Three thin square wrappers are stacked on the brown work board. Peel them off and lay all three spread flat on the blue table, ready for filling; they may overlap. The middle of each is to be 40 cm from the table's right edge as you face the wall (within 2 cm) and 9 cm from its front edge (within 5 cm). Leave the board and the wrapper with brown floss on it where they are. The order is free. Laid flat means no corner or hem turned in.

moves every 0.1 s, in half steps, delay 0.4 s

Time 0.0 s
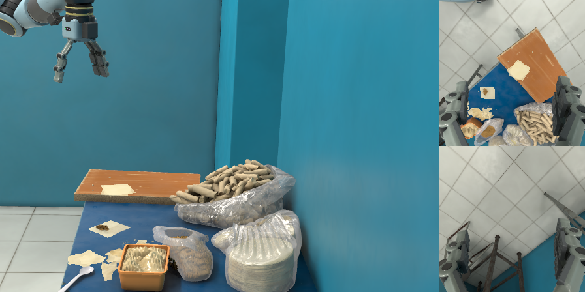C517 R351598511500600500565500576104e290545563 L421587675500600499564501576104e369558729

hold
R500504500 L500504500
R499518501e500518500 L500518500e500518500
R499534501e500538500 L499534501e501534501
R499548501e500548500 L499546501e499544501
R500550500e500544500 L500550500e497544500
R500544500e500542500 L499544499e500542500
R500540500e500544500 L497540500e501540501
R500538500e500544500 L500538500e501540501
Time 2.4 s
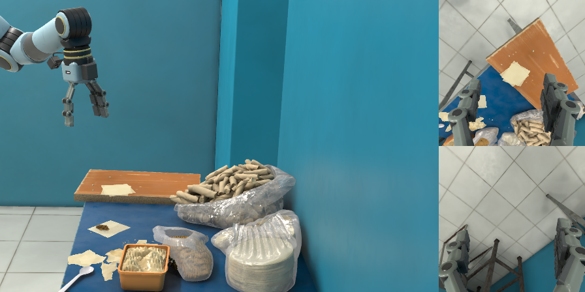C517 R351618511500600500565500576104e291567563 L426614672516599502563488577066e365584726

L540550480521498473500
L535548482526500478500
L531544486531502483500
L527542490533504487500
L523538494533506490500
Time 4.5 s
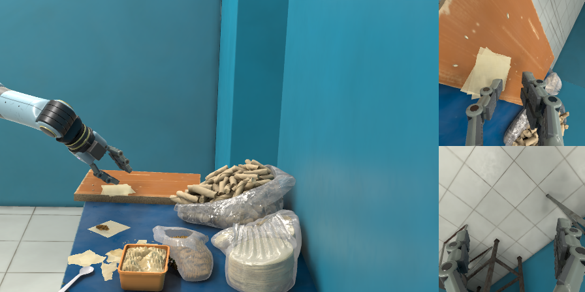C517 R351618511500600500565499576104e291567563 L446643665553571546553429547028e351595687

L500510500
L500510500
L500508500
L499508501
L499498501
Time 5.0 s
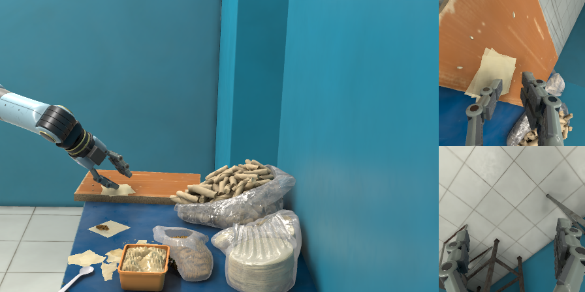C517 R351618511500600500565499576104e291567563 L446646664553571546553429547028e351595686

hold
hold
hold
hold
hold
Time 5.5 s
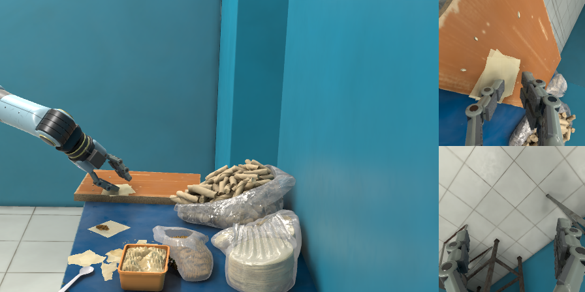C517 R351618511500600500565499576104e291567563 L446647664554571546553429547028e351595686

L500500497
L500502494
L500502492
L500502489
L500500489
L499498490
L497492491
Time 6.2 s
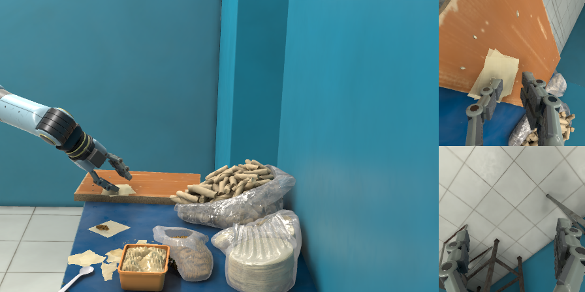C517 R351618511500600500565499576104e291567563 L446647664554571546553429547027e352594685

L492488489
L476488470
L462492453
L461502452501500501500
L469512463
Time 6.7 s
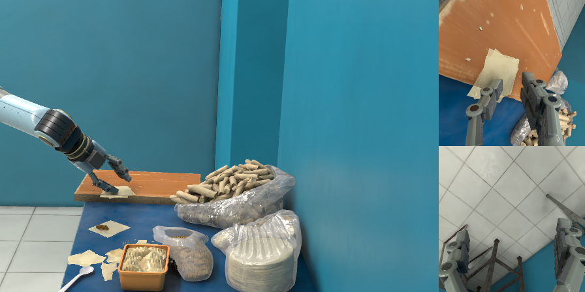C517 R351618511500600500565500576104e291567563 L445646661553571546553429547028e351594682

L482524479
L492530491
L499524499
L500516500
L500508500
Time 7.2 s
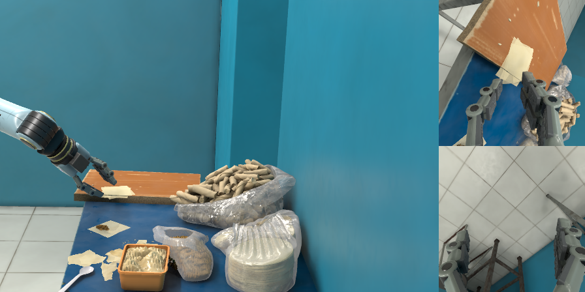C517 R351618511500600500565500576104e291567563 L437647650553571547554429546028e346594675

hold
hold
L506500506
L513498513499500499500
L520498517
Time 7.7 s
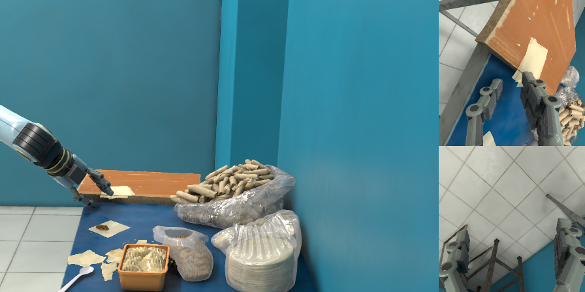C517 R351618511500600500565499576104e291567563 L437652650553571547554429546028e347594674

L520500517
L518498513
L513494510
L507488507
L503484503
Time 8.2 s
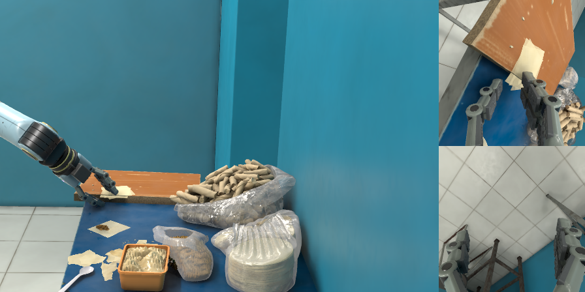C517 R351618511500600500565500576104e291567563 L440652653554571546553429547028e349593676

L501488501
hold
L499500501
hold
hold
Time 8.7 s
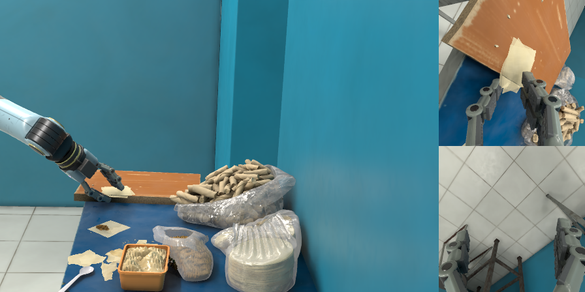C517 R351618511500600500565499576104e291567563 L442649654554571546553429547028e350593677

L500498500500500500472
hold
hold
hold
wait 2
L499498499
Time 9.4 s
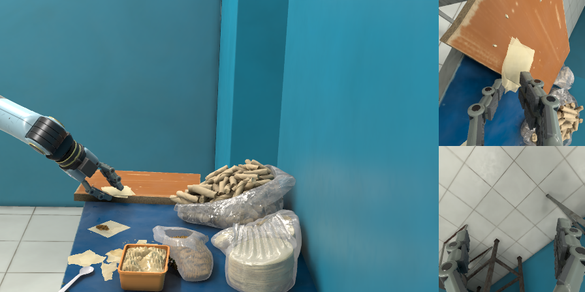C517 R351618511500600500565499576104e291567563 L442649654554571546553429547016e350593677

L501494493
L504488484
L507486473
L507490465
L507498462
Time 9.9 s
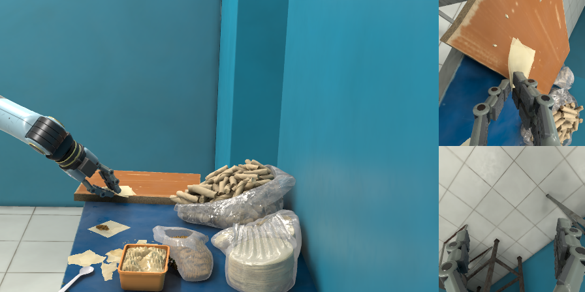C517 R351618511500600500565500576104e291567563 L443649654554571546553429547003e351593677

L510504462
L510508462
L510512465
L509514469
L506514472499498501500
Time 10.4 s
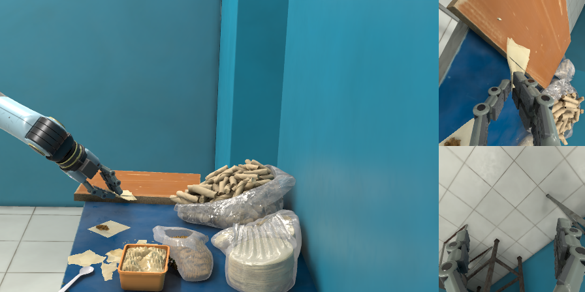C517 R351618511500600500565500576104e291567563 L445647645554571546553429546003e355587669

L503512480
L501508487
hold
L501500499
hold
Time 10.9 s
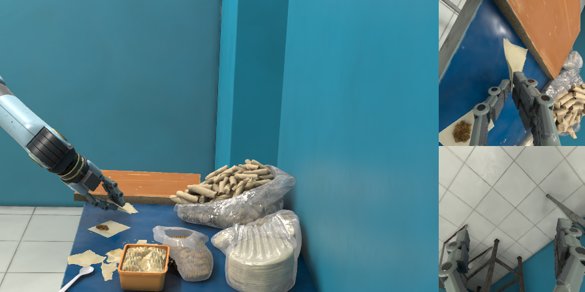C517 R351618511500600500565500576104e291567563 L447651637553571547553429547003e363575658

hold
hold
hold
hold
hold
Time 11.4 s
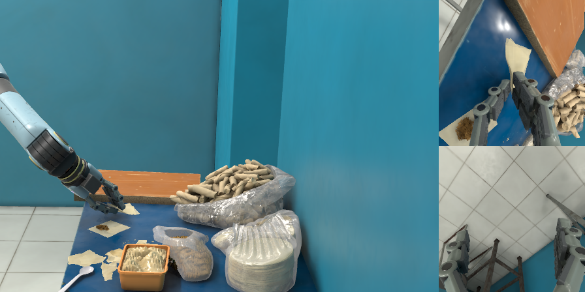C517 R351618511500600500565499576104e291567563 L447651636553571547553429547003e366571656

L499498501500500500525
hold
hold
L500500500
hold
hold
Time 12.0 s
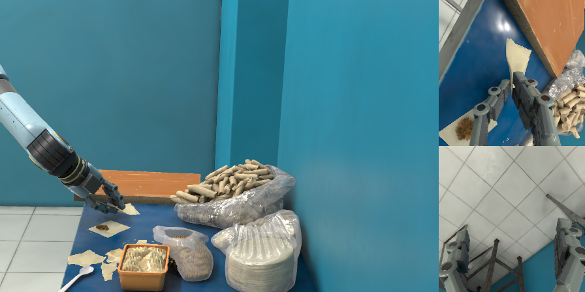C517 R351618511500600500565499576104e291567563 L447651636553571547553430547009e365572656

hold
L494500494
L486500489
L476498481
L472494477
L469480474
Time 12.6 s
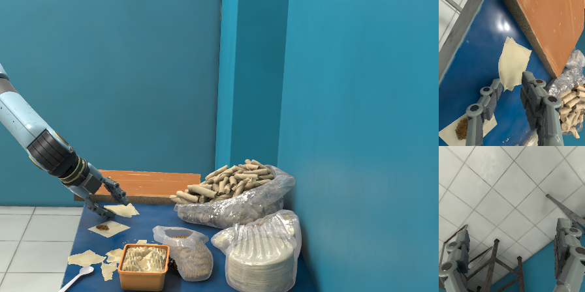C517 R351618511500600500565499576104e291567563 L447651636553571547553429547028e365571656

L468462473
L468442473
L472422477
L477426483
L486442489501500499500
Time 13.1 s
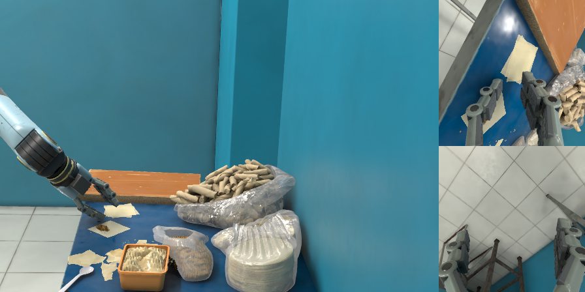C517 R351618511500600500565500576104e291567563 L441649630553571546553430547028e357579656

L493464493
hold
hold
L500498503
hold
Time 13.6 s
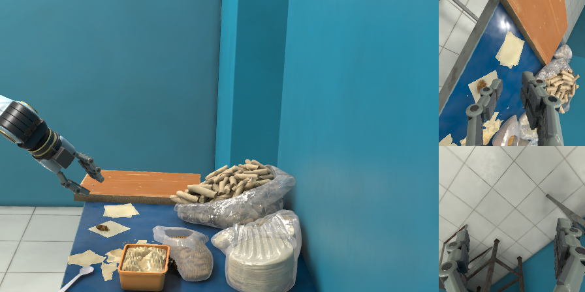C517 R351618511500600500565499576104e291567563 L435632625553571546553430547028e349584656

hold
hold
hold
hold
hold
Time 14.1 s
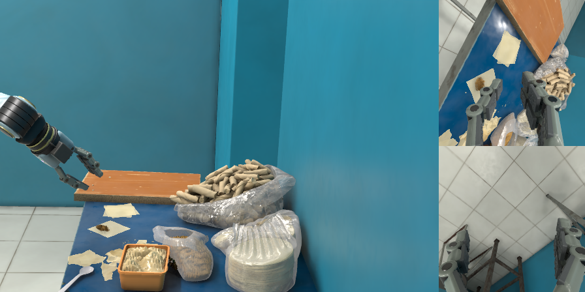C517 R351618511500600500565499576104e291567563 L434631625553571546553429547028e349584656

hold
hold
hold
hold
hold
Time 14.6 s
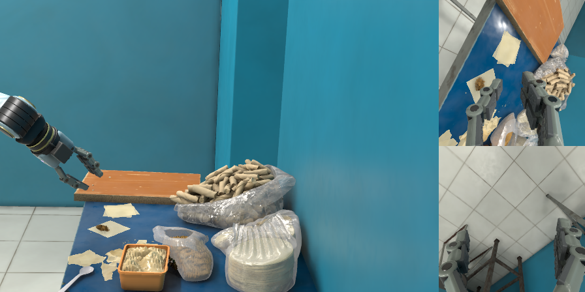C517 R351618511500600500565499576104e291567563 L434631625553571546553429547028e349584656

hold
hold
hold
hold
hold
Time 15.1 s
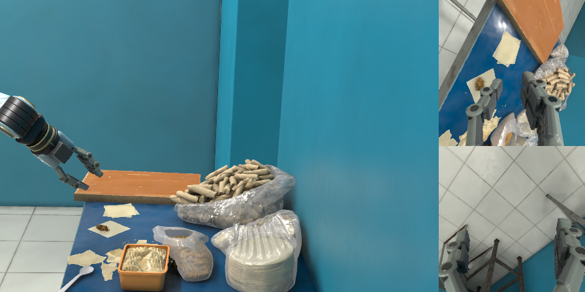C517 R351618511500600500565499576104e291567563 L434631625553571546553429547028e349584656

done
